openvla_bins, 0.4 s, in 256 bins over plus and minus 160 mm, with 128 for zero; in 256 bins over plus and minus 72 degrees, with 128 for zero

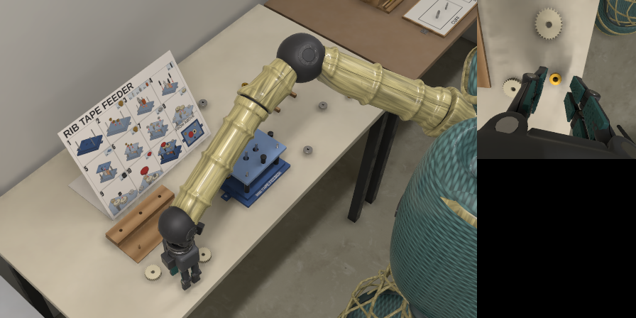R -137 291 1592, 0 62 79, 63 61 -48, 40. Base. Camera 1486, 0 -63 -78

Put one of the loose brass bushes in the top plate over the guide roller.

127 132 132 128 128 128 92 128 128 128
